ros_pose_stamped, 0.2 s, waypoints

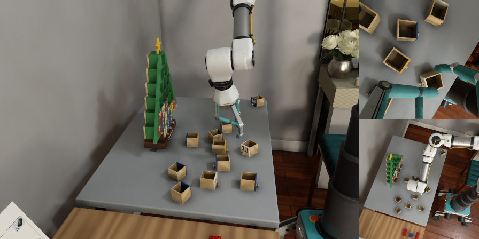R 465 12 101, -17 -27 -95, -98 0 17, 58, tips 0 30 179, 33 18 199, -33 19 200. Camera 515 976 653, 12 -88 -47, -99 -12 -5
pose: {position: {x: 0.4653, y: 0.0124, z: 0.1015}, orientation: {x: 0.708, y: -0.688, z: 0.034, w: 0.156}}
gripper: {position: 0.0577}
thumb: {thumb_x: 0.0000, thumb_y: 0.0297, thumb_z: 0.1794}
index: {index_x: 0.0332, index_y: 0.0184, index_z: 0.1994}
middle: {middle_x: -0.0330, middle_y: 0.0190, middle_z: 0.1996}

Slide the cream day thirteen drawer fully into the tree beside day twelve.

pose: {position: {x: 0.4388, y: 0.0244, z: 0.0856}, orientation: {x: 0.823, y: -0.527, z: -0.028, w: 0.210}}
gripper: {position: 0.0582}
thumb: {thumb_x: 0.0000, thumb_y: 0.0294, thumb_z: 0.1796}
index: {index_x: 0.0332, index_y: 0.0185, index_z: 0.1998}
middle: {middle_x: -0.0328, middle_y: 0.0188, middle_z: 0.1996}
